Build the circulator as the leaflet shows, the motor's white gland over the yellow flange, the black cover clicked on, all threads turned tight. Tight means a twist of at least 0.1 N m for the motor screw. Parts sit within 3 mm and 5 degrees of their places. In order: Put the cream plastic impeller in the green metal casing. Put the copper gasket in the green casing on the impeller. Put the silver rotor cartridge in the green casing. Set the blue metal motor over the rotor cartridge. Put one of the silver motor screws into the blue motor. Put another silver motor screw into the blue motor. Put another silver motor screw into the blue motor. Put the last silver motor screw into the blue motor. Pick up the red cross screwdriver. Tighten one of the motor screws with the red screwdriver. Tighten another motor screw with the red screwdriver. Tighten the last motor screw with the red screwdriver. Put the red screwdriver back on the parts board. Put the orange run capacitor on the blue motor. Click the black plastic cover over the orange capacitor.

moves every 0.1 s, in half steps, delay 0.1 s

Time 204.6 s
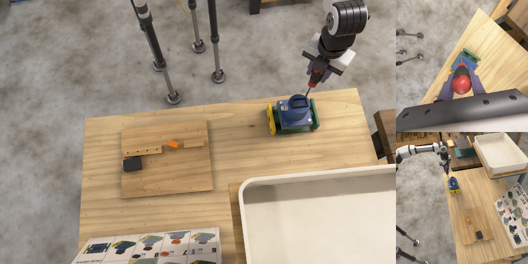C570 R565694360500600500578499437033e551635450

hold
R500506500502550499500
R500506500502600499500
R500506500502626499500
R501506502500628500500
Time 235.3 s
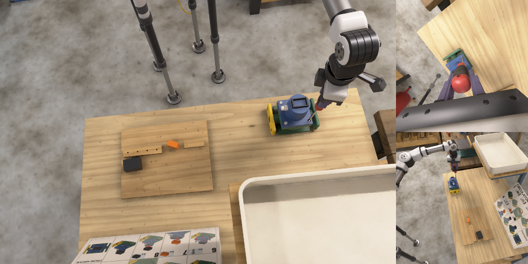C570 R567694341501600500496500400031e546641429

R500498500498376501500
R502500499500384500500
R500506500500424500500
R500512500
hold
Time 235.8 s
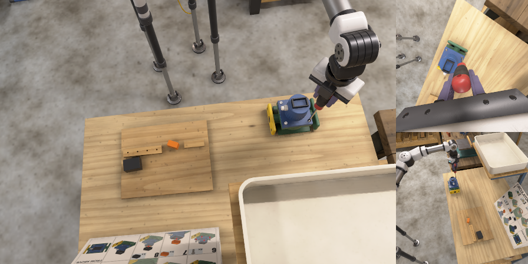C570 R567694341501600500574499433031e545639429

R500508500501500502500
hold
hold
R498508501501550502500
R498508501502600501500
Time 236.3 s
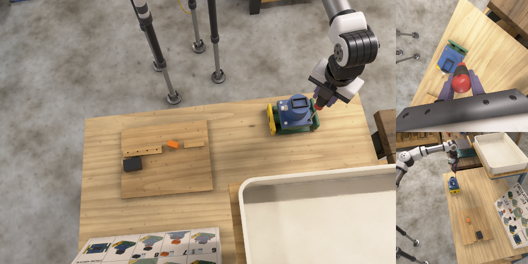C570 R567694341501600500574499432031e545640429

R498508501502628501500
R498506501502630501500
R498506501501630502500
R498508501501630502500
R498508501501630502500
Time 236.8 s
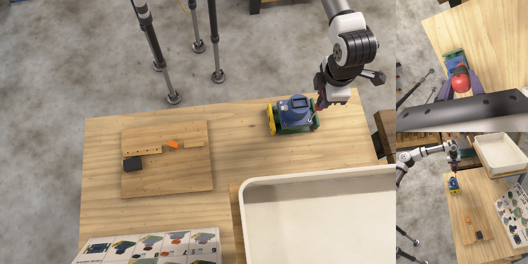C570 R567694341501600500475500403031e547643429

R498508501501628502500
R499508502501628502500
R499508502501630502500
R500508500501630502500
R500508500502630501500
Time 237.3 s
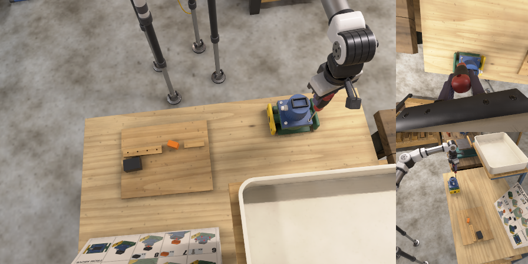C570 R567694341501600499402501480031e548645430

R500508500502630501500
R500508500502630501500
R500508500503630503500
R500508500503630503500
R500508500503630503500
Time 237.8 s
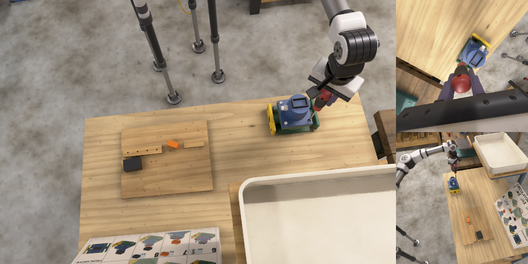C570 R567694341501600499439501580031e548647430

R500508500502630501500
R500508500502630501500
R500508500502630501500
R500508500502628501500
R500506500502618501500
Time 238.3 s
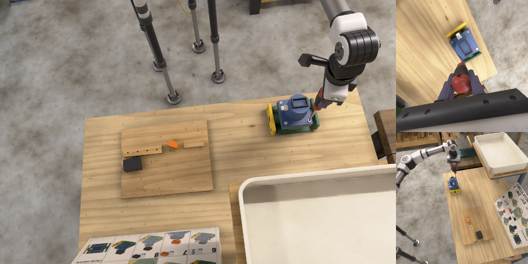C570 R567694341501600500545500589031e548649429

R498502501
R498496501502504501500
R498494501501440502500
R499494502501400504500
R499498502499380502500
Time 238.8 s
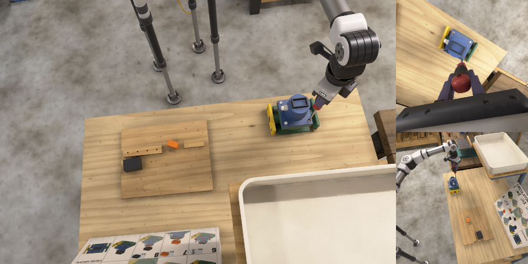C570 R567694341500600500556500583031e548649428

R498500501500376500500
R501500502500376500500
R500500500498376501500
R500500500498376501500
R498500501498376501500
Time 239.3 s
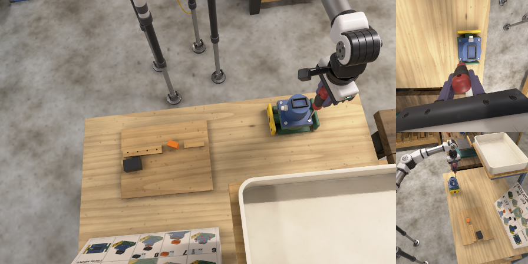C570 R567693341499600500453500588031e548647429

R498500501500376500500
R498500501500376500500
R499500498498376501500
R499500498498376501500
R500500500498376501500
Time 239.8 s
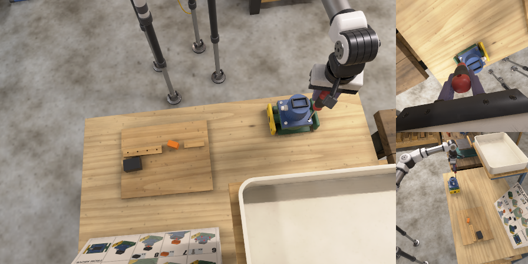C570 R566693341500600499400500499031e547645430

R500500500500376500500
R499500498500376500500
R499500498498376501500
R501500498498376501500
R502500499498376501500
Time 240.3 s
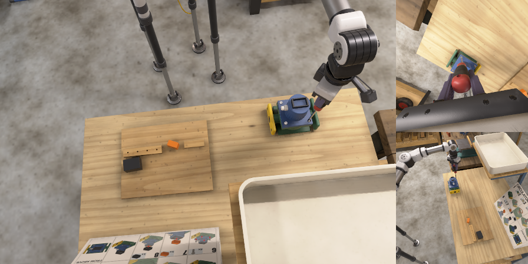C570 R566693341501600499454500411031e546642430

R501500498500376500500
R500498500500376500500
R500498500499376502500
R502500499498384501500
R502506499500424500500
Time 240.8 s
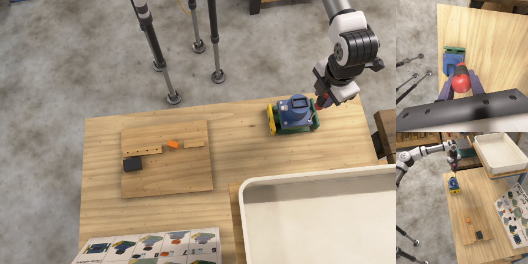C570 R567694341500600500558500418031e545639429

R500510500
R498510501
hold
R500508500501500502500
hold
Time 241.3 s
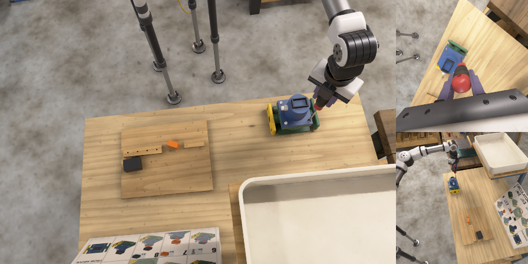C570 R567694341501600500575499434031e545639429

R500508500501508502500
R498508501502552499500
R498508501502598499500
R498506501502622501500
R498506501502628501500
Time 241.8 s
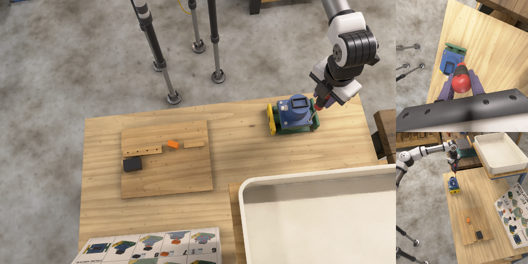C570 R567694341502600500540499408031e546640429

R498506501502630501500
R499506502501630502500
R499508502501628502500
R499508502501630502500
R498508501502630501500
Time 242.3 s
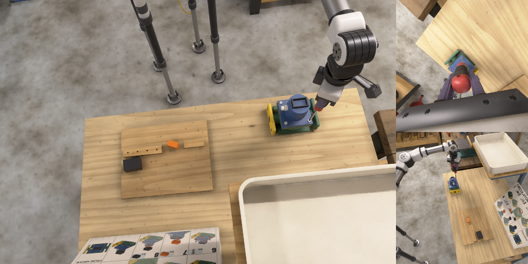C570 R567694341501600499436500423031e547643430

R500508500502630501500
R501508502502630501500
R501508502501630502500
R501508502502630501500
R500508500502630501500
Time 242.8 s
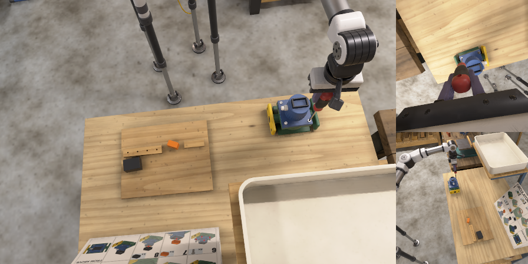C570 R567694341501600499403501525031e548646430

R500508500502630501500
R500508500502628501500
R500508500502628501500
R500508500502630501500
R500508500502630501500
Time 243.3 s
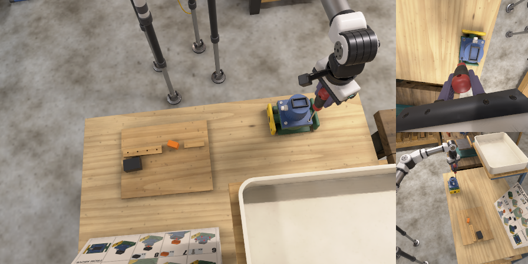C570 R567694341501600499479501598031e548648430

R500508500504630501500
R499508498504630501500
R500506500502620501500
R498502501502566501500
R499496502502502501500
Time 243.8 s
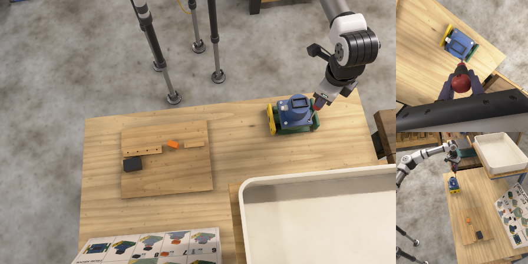C570 R567694341501600500575500566031e548649429

R499494502501440502500
R499494502501400504500
R499498502501382502500
R498500501500376500500
R500500500498376501500
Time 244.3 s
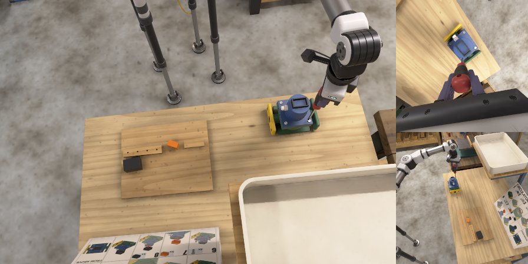C570 R567694341500600501517499599031e548648429

R500500500498376501500
R498500501498376501500
R498500501498376501500
R498500501498376501500
R499500498499376502500
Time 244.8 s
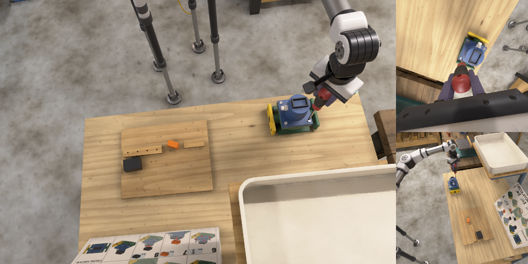C570 R567694342500600500420500560031e548646430

R498500499498376501500
R498500499498376501500
R499498498498376501500
R499500498496376501500
R499500498498376501500
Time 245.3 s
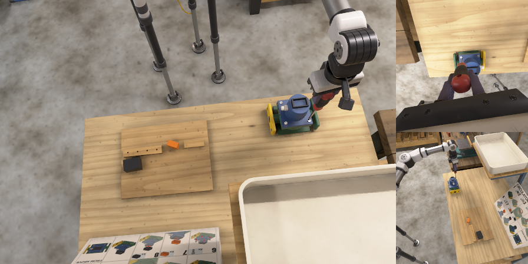C570 R566694341500600499410500457031e547643430

R502500499500376500500
R501500498500376500500e496496493
R501500498500376500500
R499500498498376501500
R500498500498376501500
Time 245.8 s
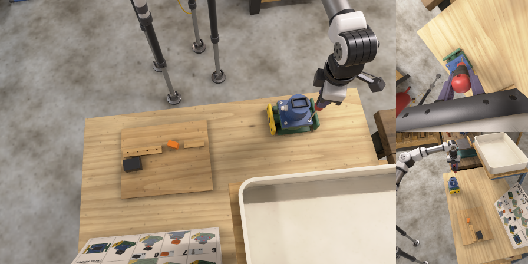C570 R567694341501600500496500400031e546641429

R502498499498376501500
R502500499501384502500
R500506500501424502500
R500512500
R500510500500496500500
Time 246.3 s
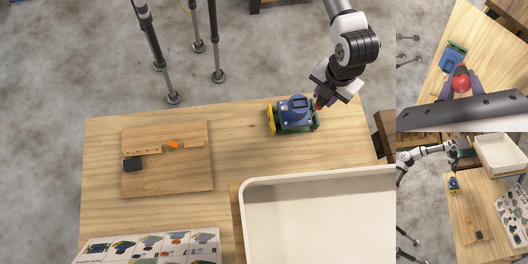C570 R567694341501600500575500433031e545639429

hold
hold
R498508501502550501500
R498508501502600499500
R498508501502626499500
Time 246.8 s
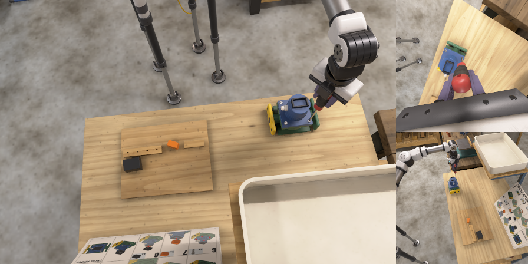C570 R567694341501600500550499414031e546640429

R498508501502628501500
R499508502502628501500
R499508502502628501500
R499508502501628502500
R499508502502628501500
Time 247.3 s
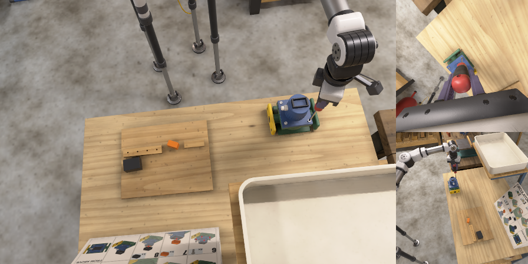C570 R567694341502600499446500416031e547643430

R499508502502630501500
R501508502502630501500
R501508502502628501500
R501508502502628501500
R500508500502628501500
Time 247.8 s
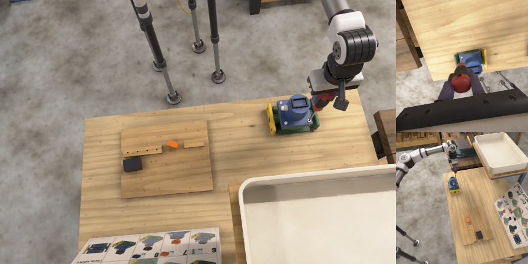C570 R567694341501600499401501511031e548646431

R500508500502630501500
R500508500502630501500
R500508500502628501500
R500508500502628501500
R500508500502628501500
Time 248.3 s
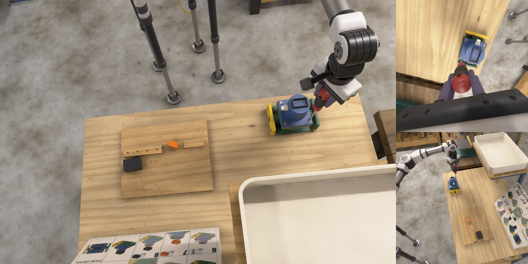C570 R567695341501600499466501594031e548648430

R500508500502630501500
R500508500504630501500
R498508499504630501500
R498508501504622501500
R498508501502582501500
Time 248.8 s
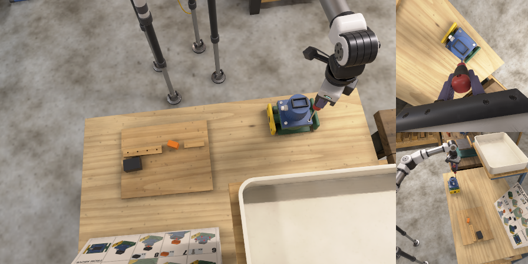C570 R567695341501600500567500574031e548649429

R500500500500500500500
hold
hold
hold
hold
R500500500500498500500
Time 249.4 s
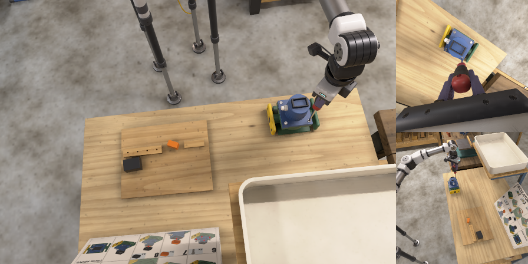C570 R567695341501600500567500574031e548649429

R500494500500488500500
R500490500500470500500
R500490500500432500500
R501496502500400500500
R499498502498382501500
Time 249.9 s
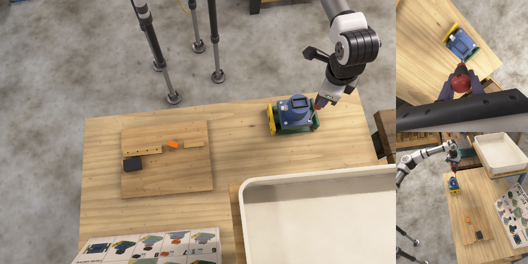C570 R567693341501600501530499595031e547648429

R499500502498378501500
R498498501498378501500
R498498501498378501500
R498498501498378501500
R498500501501376502500
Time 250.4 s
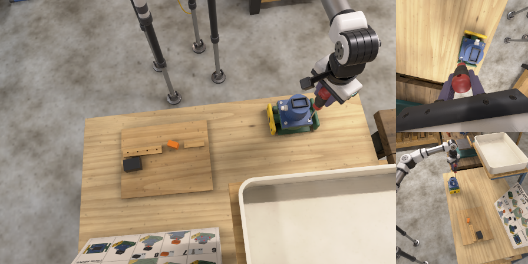C570 R567693341501600500430500572031e547646429

R500498500501376502500
R498498499498378501500
R498498499498378501500
R500498500500378500500
R499500498500378500500
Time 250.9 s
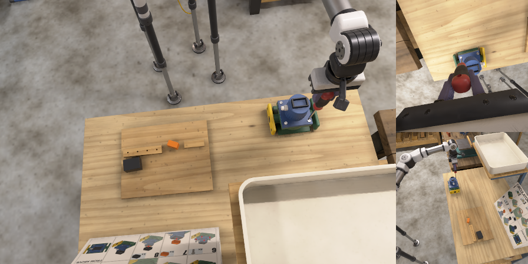C570 R566693341499600501404499472031e547644429

R499500498500376500500
R499498498498376501500
R499496498498378501500
R499498498498378501500
R502500499500378500500
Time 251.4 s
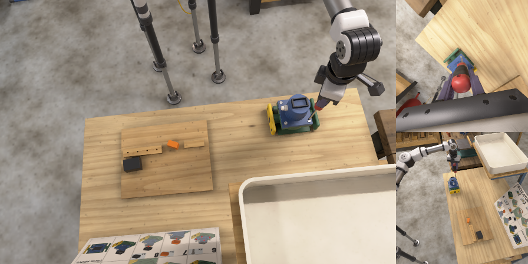C570 R566693341499600499479499402031e546641429

R502498499500376500500
R502498499500376500500
R500498500498378501500
R502500499498386501500
R502498499498426501500
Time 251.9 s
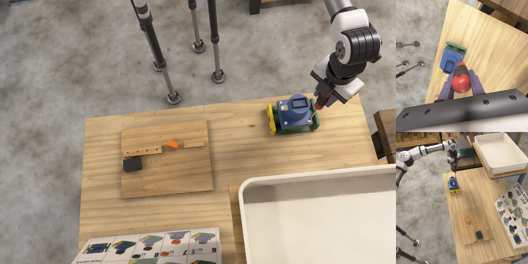C570 R567692341500600499575499434031e545638429

R500500500501468502500
hold
hold
hold
R501502502
R501504502501500498500
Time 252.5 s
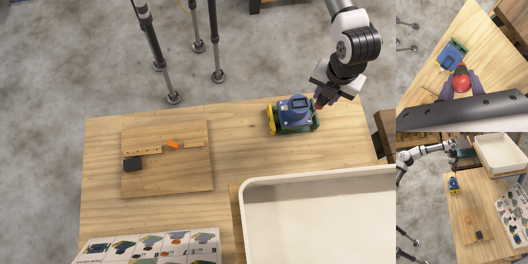C570 R567693341500600499584500445031e545638429

R501508502
R500510500
R500510500
R500506500
R500504500
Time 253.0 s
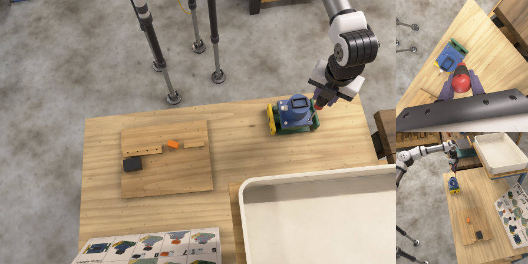C570 R567694341501600500584499445031e545638429

R500504500
hold
hold
R500504500501550502500
R499504498502600501500
R499504498502626499500
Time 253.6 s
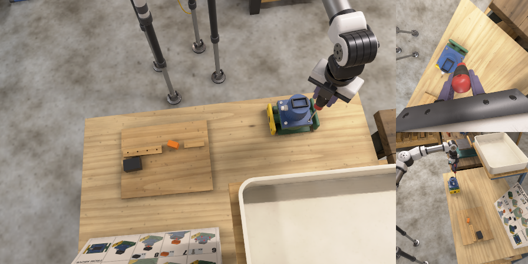C570 R567695341501600500562499422031e545639429

R498504499502628499500
R500500500500476500500
hold
hold
hold
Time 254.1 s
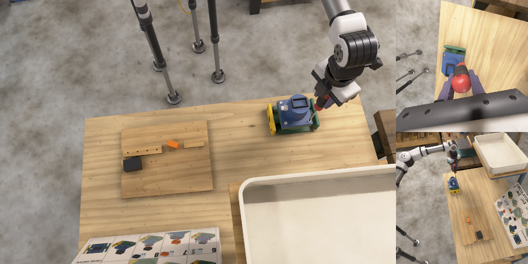C570 R567695341501600500552500415031e545640429

hold
R500500500500506500500
R500498500500514500500
R500494500500514500500
R500490500
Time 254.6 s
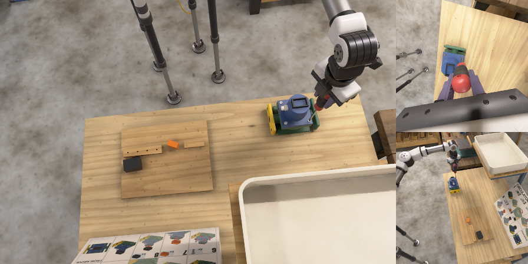C570 R567694341501600500547500412031e545640429

R500486500
R499486498
R494488495500496500500
R487492491500492500500
R474494485500482500500
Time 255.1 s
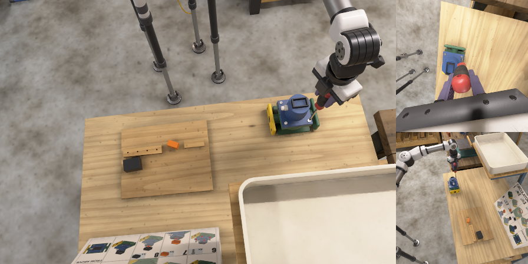C570 R566692340501600500548500412031e544639428

R463494482500476500500
R452494485499468502500
R443496492499464502500
R446498502499466502500
R452500508500470500500
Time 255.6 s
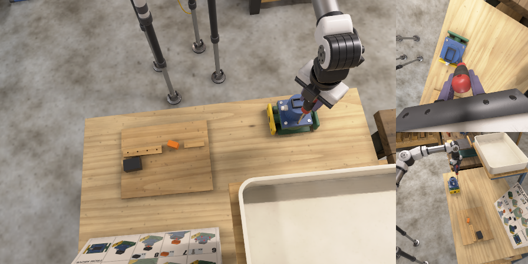C570 R554691337500600500570500428031e543636428

R466500510501478502500
R478500509501486502500
R489500505
R496500501500498500500
hold
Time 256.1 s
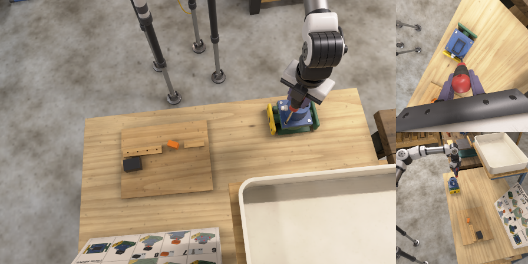C570 R549691339499600500578500437031e543634430

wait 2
R498502501
R498506501
R498510501499500498500
R498512501
R498510501
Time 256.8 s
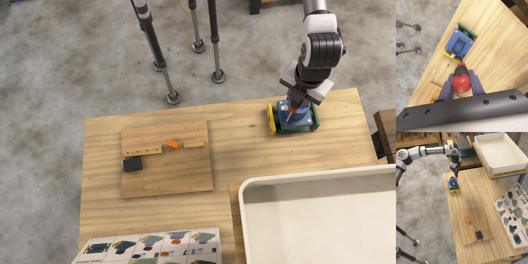C570 R548692339500600500578500437031e544634430

R500506500
hold
R500504500
hold
hold
hold
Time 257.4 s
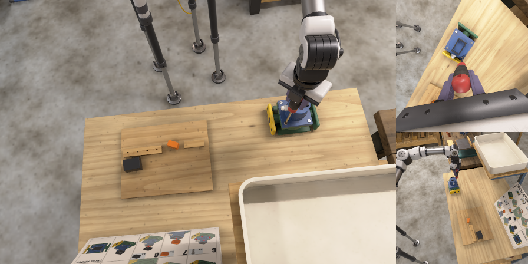C570 R548693339501600500578499437031e544634430

R499504498500550500500
R499504498500598500500
R499504498500626500500
R499506498500628500500
R499506498500628500500
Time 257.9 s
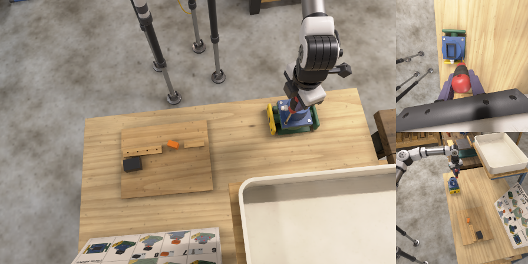C570 R548693339501600500512500401031e545638430

R499506498501628502500
R498506499501628502500
R498506499501628502500
R498506501499628502500
R498504501499628502500
